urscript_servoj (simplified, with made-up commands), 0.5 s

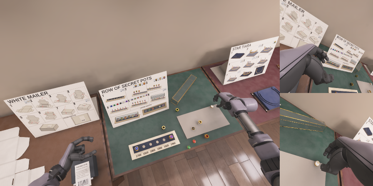R joints -2 47 71 49 -38 0, 428 -646 76, 0 0 -100, 97 -25 0, 27, tips 14 26 124, 22 68 125, 5 68 125, -11 40 66, -27 38 59. L joints -26 23 134 52 -51 51, 369 168 236, 8 -90 -43, -96 -19 22, 48, tips 15 -15 124, 23 -78 126, 5 -78 126, -11 -40 66, -27 -37 59. Torso joints 581. Base. Head -17 60. Camera 224 -21 877, 48 -15 -87, -30 -96 0
right: servoj([-0.0426, 0.8242, 1.2389, 0.8609, -0.6615, 0.0081])
right: rq_move(183)
right: set_thumb([0.014, 0.026, 0.124])
right: set_index([0.022, 0.068, 0.125])
right: set_middle([0.005, 0.068, 0.125])
right: set_ring([-0.011, 0.040, 0.066])
right: set_little([-0.027, 0.038, 0.059])
left: servoj([-0.4499, 0.4064, 2.3458, 0.9072, -0.8914, 0.8922])
left: rq_move(128)
left: set_thumb([0.015, -0.015, 0.124])
left: set_index([0.023, -0.078, 0.126])
left: set_middle([0.005, -0.078, 0.126])
left: set_ring([-0.011, -0.040, 0.066])
left: set_little([-0.027, -0.037, 0.059])
set_torso([0.581])
set_base([0.000, 0.000, 0.0000])
set_head([-0.3008, 1.0504])

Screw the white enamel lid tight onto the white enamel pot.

right: servoj([-0.0435, 0.8235, 1.2401, 0.8575, -0.6604, 0.0105])
right: rq_move(182)
right: set_ring([-0.011, 0.040, 0.065])
right: set_little([-0.027, 0.038, 0.058])
left: servoj([-0.4498, 0.4095, 2.3440, 0.9098, -0.8887, 0.8919])
left: rq_move(127)
set_base([-0.001, 0.003, 0.0001])
